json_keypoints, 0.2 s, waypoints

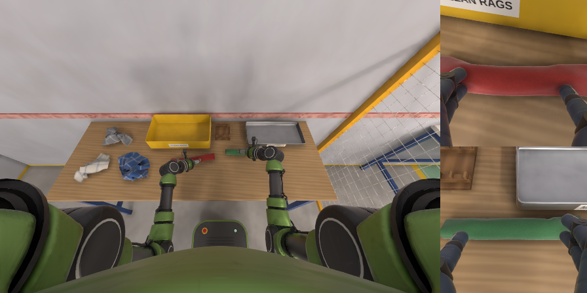R 569 -182 100, 64 -1 -77, 7 -99 7, 118, tips 0 -68 146, 12 67 147, -12 67 147. L 518 200 36, 58 12 -81, 12 -99 -6, 118, tips 0 68 145, 12 -67 147, -12 -67 146. Base. Head 0 58. Camera 101 0 881, 53 0 -85, 0 -100 0
{"right": {"points": [491.6, -181.0, 192.0, 563.8, -113.4, 95.2, 573.7, -250.5, 104.9], "thumb": [0.0, -68.0, 145.7], "index": [11.5, 66.9, 146.8], "middle": [-11.5, 66.8, 146.7]}, "left": {"points": [448.8, 185.2, 133.3, 526.2, 131.3, 32.1, 509.4, 267.9, 40.3], "thumb": [0.0, 68.0, 145.5], "index": [11.5, -66.6, 147.0], "middle": [-11.5, -67.3, 146.5]}, "base": [0.0, 0.0, 0.000], "head": [-0.001, 1.014]}

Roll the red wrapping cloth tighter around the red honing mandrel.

{"right": {"points": [491.9, -181.0, 191.9, 564.0, -113.5, 95.0, 573.9, -250.5, 104.8], "thumb": [0.0, -67.9, 146.3], "index": [11.5, 67.3, 146.1], "middle": [-11.5, 67.3, 146.9]}, "left": {"points": [456.8, 186.2, 134.7, 534.1, 132.5, 33.4, 517.4, 268.6, 41.6], "thumb": [0.0, 67.9, 145.5], "index": [11.5, -65.8, 147.1], "middle": [-11.5, -66.7, 146.1]}, "base": [0.1, 0.0, 0.000]}
